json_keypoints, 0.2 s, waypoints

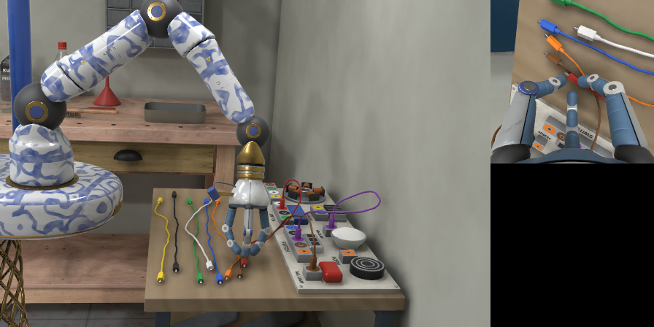R 549 -76 36, 3 -32 -95, -14 94 -32, 21, tips 0 -19 147, 16 9 146, -16 9 147. Base. Camera 665 -1264 562, -10 96 -27, 99 13 6
{"arm": {"points": [544.7, -38.0, 149.3, 551.7, -95.5, 42.2, 546.0, -56.6, 29.0], "thumb": [0.0, -19.2, 146.5], "index": [15.9, 9.1, 146.1], "middle": [-16.3, 9.0, 146.6]}, "base": [0.0, 0.0, 0.000]}

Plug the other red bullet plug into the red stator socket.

{"arm": {"points": [545.0, -34.3, 139.0, 550.7, -101.8, 37.8, 547.4, -63.9, 20.9], "thumb": [0.0, -18.9, 146.2], "index": [16.2, 9.4, 146.2], "middle": [-17.0, 9.4, 146.4]}, "base": [0.0, -0.1, 0.000]}
